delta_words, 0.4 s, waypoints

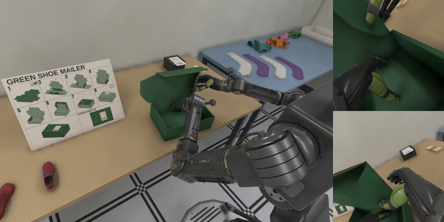R 219 583 885, -91 38 -17, -18 1 98, 66, tips 15 6 124, 21 87 126, 4 87 125, -13 88 122, -27 87 110. L 173 721 773, -1 100 1, 29 2 -96, 96, tips 16 8 124, 21 -106 124, 4 -106 125, -12 -107 122, -28 -103 103. Base. Camera 1516, 8 66 75, 99 -12 0

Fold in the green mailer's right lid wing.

R left 2 tipaway 0 close 4t500500500i500496500m500495500r500495500l499499499 L right 1 down 11 near 4 tipnear 2 tipright 1t500500500i500500500m500504502r500501500l500498499 B500500500
